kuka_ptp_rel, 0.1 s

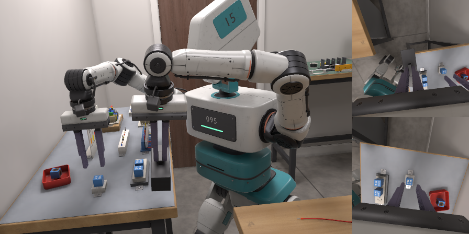R joints 129 15 -120 61 -49 95 -13, 538 -139 991, 0 0 -100, 77 -64 0, 41. L joints 142 19 -122 71 -31 93 -88, 459 94 1058, -6 -19 -98, 77 -63 8, 11. Torso joints 201. Base. Camera 901 672 1415, -62 -71 -33, -73 68 -8

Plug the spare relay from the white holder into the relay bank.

R: PTP_REL {A1 -0.15, A2 0.18, A3 -0.03, A4 0.78, A5 -0.13, A6 -0.58, A7 0.43}
L: GRIP(0.0)
